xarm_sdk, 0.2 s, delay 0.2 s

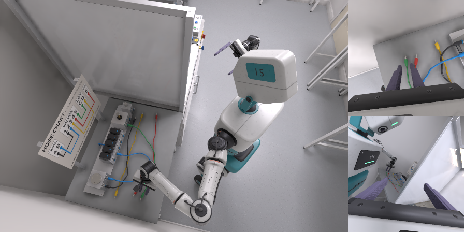R 341 -172 353, 11 99 -7, 92 -8 39, 128. L 205 632 57, -6 33 -94, 94 33 5, 28. Base. Camera 8 609 1243, 30 -33 -89, -72 -69 1
right.set_servo_cartesian([340.6, -171.5, 353.4, 100.1, -66.6, 164.1])
right.set_gripper_position(850)
left.set_servo_cartesian([205.4, 632.4, 57.4, 176.9, -19.3, 110.4])
left.set_gripper_position(189)
base.move(0.0, 0.0, 0.0)

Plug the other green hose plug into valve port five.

right.set_servo_cartesian([340.7, -171.4, 353.4, 100.1, -66.6, 164.1])
left.set_servo_cartesian([203.1, 648.6, 33.1, 176.9, -19.3, 110.4])
